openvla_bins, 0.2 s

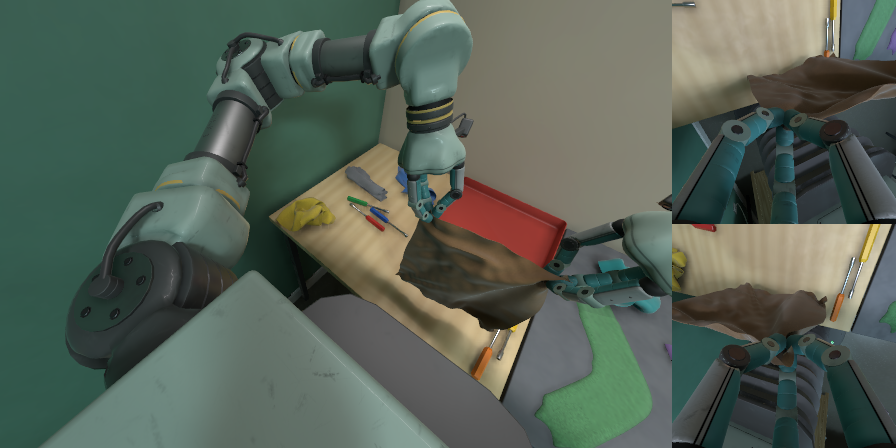R 312 75 315, -25 42 87, 33 88 -33, 1, tips 0 -6 148, 6 7 148, -6 8 147. L 171 -24 404, 26 78 57, 88 6 -48, 0, tips 0 7 148, 7 -3 148, -9 -4 149. Base. Camera 591, 0 -64 -77

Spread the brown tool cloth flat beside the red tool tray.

128 128 128 128 128 128 0 128 128 128 128 128 128 128 128 128 128 128 128 128 128 128 7 128 128 128 128 128 128 128 128 128 128 128 128
